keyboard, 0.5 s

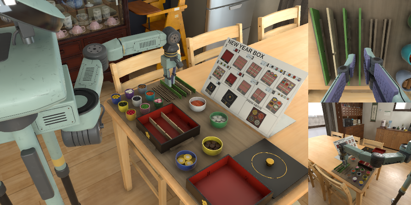R 60 745 1167, 0 100 0, -84 0 -54, 17. Base. Camera 1523, -2 60 80, 100 3 0

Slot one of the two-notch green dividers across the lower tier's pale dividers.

> f29
